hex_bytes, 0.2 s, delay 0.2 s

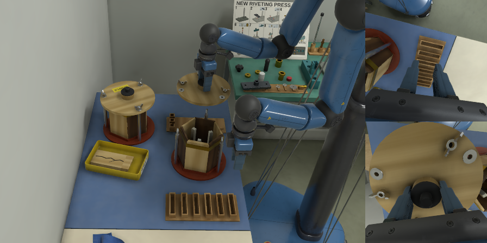R 135 926 1336, 0 100 0, 29 0 -96, 52. L 224 933 917, 0 100 1, 7 1 -100, 30. Base. Camera 1149, 3 64 76, 100 -5 0

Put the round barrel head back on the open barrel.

739A258028008008008D0800800800800800800AD5800800800
